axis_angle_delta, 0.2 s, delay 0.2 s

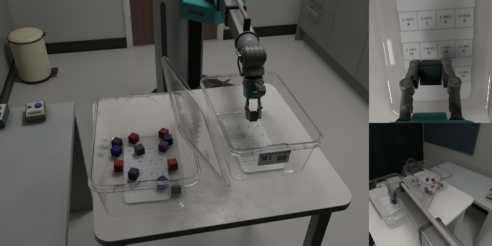R 627 -738 820, 26 -29 -92, -72 -69 1, 25. Camera 1029 -1742 1578, -45 66 -60, 83 56 0

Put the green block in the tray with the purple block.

position: 0.0 0.0 4.8; rotation: -0.66 -0.75 0.04 0.1; gripper: 0.0
